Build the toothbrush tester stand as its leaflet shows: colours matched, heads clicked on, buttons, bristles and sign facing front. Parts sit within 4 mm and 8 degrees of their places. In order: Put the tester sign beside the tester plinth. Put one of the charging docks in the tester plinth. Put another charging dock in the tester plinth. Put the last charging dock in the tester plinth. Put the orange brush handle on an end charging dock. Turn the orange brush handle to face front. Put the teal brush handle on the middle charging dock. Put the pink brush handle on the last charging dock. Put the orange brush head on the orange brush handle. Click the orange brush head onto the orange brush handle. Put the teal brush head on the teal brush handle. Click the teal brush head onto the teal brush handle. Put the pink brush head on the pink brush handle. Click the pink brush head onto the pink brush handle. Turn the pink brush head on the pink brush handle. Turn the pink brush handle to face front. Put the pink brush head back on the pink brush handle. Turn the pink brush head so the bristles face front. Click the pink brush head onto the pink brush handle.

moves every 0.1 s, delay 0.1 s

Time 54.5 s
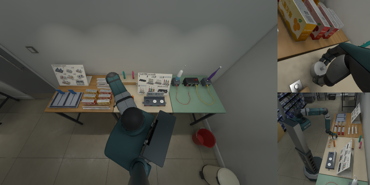C557 R435764383501600500454500589040t515517625i524573625m507573625e452623358 E436557

Rt501509498i499498499m500498499
Rt501515497i499496499m500496498
Rt501515497i499494499m500495498
Ri499492499m500492498
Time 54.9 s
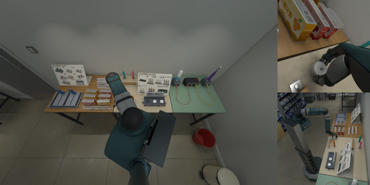C557 R435764383501600500454500589039t515519624i524572625m507573625e452624358 E436557

hold
hold
R500488499
R501474499
R504462498500501500500
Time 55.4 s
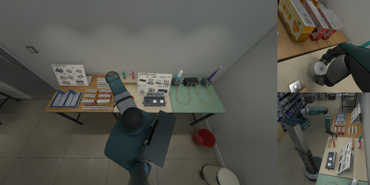C557 R435761383500600500454500589038t516519624i524572626m507572625e452621358 E436557

R507456495
R513455491500502500500
R519458487500503500500
R528465480500505500500
